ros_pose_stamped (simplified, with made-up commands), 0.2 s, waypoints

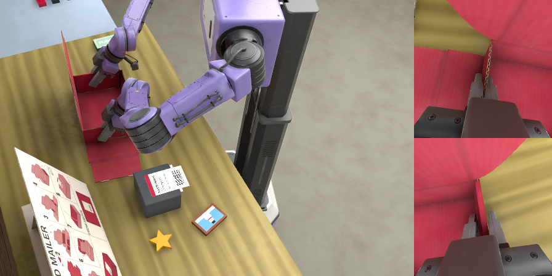R 490 -119 826, 58 4 -82, 16 -98 7, 22. L 457 116 807, 55 9 -83, 17 -99 1, 7. Base. Camera 329 1119 2044, -13 -61 -78, -99 12 7
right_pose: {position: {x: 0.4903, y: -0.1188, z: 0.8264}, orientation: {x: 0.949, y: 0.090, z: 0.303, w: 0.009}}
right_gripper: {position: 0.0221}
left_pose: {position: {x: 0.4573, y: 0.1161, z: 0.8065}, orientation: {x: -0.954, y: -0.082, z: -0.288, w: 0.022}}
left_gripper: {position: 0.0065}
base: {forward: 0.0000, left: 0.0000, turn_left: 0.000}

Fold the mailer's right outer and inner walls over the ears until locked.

right_pose: {position: {x: 0.4930, y: -0.1213, z: 0.8094}, orientation: {x: 0.950, y: 0.080, z: 0.301, w: -0.025}}
right_gripper: {position: 0.0216}
left_pose: {position: {x: 0.4581, y: 0.1161, z: 0.7997}, orientation: {x: -0.953, y: -0.079, z: -0.292, w: 0.022}}
left_gripper: {position: 0.0000}
